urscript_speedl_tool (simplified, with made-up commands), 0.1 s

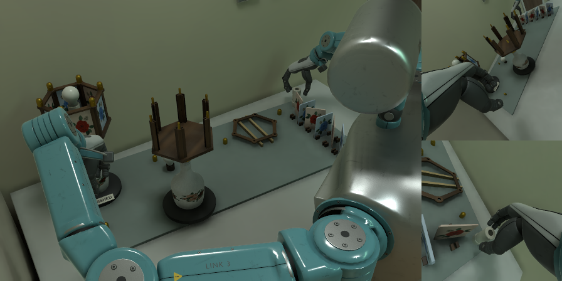R 267 851 1402, 0 100 0, -85 0 53, 45, tips 15 16 125, 23 77 125, 7 77 126. L -257 615 693, 0 100 0, -2 0 -100, 34, tips 15 -22 124, 24 -71 125, 7 -71 125. Base. Camera 927, -3 60 80, 100 5 0

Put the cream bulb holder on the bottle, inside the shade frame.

right: speedl(in_tool([0.000, 0.000, 0.000, 0.00, 0.00, 0.00]), a=5)
right: rq_move(134)
right: set_thumb([0.000, 0.000, 0.000])
right: set_index([0.000, 0.000, 0.000])
right: set_middle([0.000, 0.000, 0.000])
left: speedl(in_tool([0.000, 0.000, 0.000, 0.00, 0.00, 0.00]), a=5)
left: rq_move(165)
left: set_thumb([0.000, 0.000, 0.000])
left: set_index([0.000, 0.000, 0.000])
left: set_middle([0.000, 0.000, 0.000])
set_base([0.000, 0.000, 0.00])
